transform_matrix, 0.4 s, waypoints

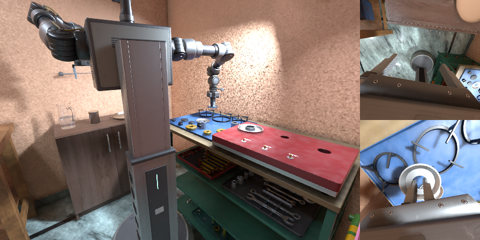R 255 -713 121, 0 0 -100, -100 2 0, 16. L 584 186 392, 0 0 -100, 0 -100 0, 110. Base. Camera -804 234 436, 82 -48 -30, -51 -86 -2
right matrix: -0.021 -1.000 -0.002 0.255 -1.000 0.021 0.001 -0.713 -0.001 0.002 -1.000 0.121; gripper: 0.016
left matrix: 1.000 0.000 0.000 0.584 0.000 -1.000 0.000 0.186 0.000 0.000 -1.000 0.392; gripper: 0.110
base: 0.000 0.000 0.000

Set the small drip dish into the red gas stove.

right matrix: -0.021 -1.000 -0.002 0.255 -1.000 0.021 0.001 -0.712 -0.001 0.002 -1.000 0.121; gripper: 0.019
left matrix: 1.000 0.001 0.000 0.584 0.001 -1.000 -0.001 0.187 0.000 0.001 -1.000 0.392
base: 0.000 0.000 -0.025
